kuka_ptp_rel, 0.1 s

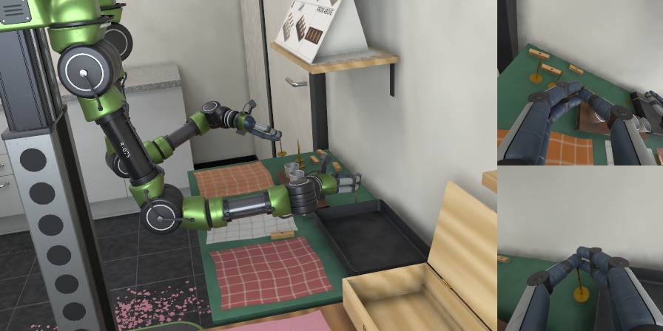R joints 7 10 85 79 -66 16, 712 -138 99, 94 30 -18, 31 -95 0, 0, tips 0 -6 145, 12 4 146, -12 4 146. L joints 21 -10 119 78 -70 60, 570 224 138, 87 -19 -45, 3 -90 43, 0, tips 0 6 145, 12 -7 146, -12 -5 145. Torso joints 568. Base. Camera 260 -1405 695, 12 92 -37, 98 -16 -10

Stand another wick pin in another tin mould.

R: GRIP(0.3)
R: SET_thumb({thumb_x 0.0, thumb_y 1.0, thumb_z -0.7})
R: SET_middle({middle_x 0.0, middle_y -0.9, middle_z -0.8})
L: PTP_REL {A1 -3.03, A2 -0.16, A3 0.62, A4 -1.79, A5 2.68, A6 1.59}
